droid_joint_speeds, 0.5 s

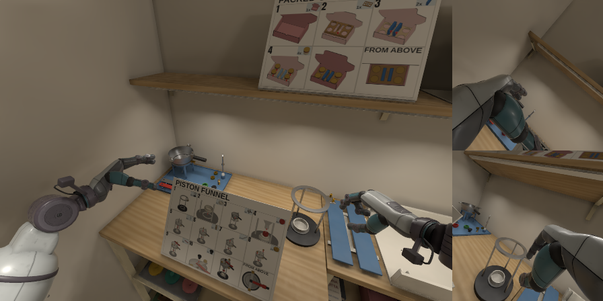R joints 81 92 -93 133 12 -26 82, 549 -341 224, 41 23 -88, 88 15 44, 23, tips 21 28 153, 22 88 155, 9 54 93. L joints 3 36 19 127 67 -43 58, 587 315 319, 45 -86 -24, -89 -44 -10, 119, tips 21 14 152, 30 -130 154, 6 -130 154. Torso joints 553. Base. Camera 136 9 696, 85 9 -52, 10 -99 0

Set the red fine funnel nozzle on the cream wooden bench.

[0.23, -0.35, -0.14, -0.23, 0.05, 0.42, -0.31, 0.81, 0.000, 0.000, 0.000, 0.000, 0.000, 0.000, 0.000, 0.000, 0.000, -0.01, 0.00, 0.01, 0.01, 0.00, 0.00, 0.00, 0.00, 0.000, 0.000, 0.000, 0.000, 0.000, 0.000, 0.000, 0.000, 0.000, -0.001, 0.000, 0.000, 0.000]
